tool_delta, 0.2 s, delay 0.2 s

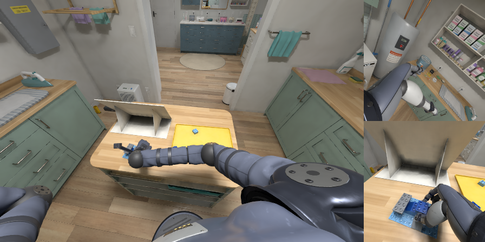R -258 644 359, -47 87 15, 30 0 95, 19, tips 17 23 124, 15 68 125, 7 44 63, -10 43 56, -22 42 51. L -657 136 41, -66 29 69, 71 -4 70, 96, tips 15 12 123, 21 -106 124, 4 -106 125, -13 -107 122, -28 -104 102. Base. Head -23 47. Camera 705, 0 74 68, 100 0 0

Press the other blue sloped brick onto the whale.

R508501482501500499507t499496500i500506500m500498507r500499505l500499504 L500500499 B500500500
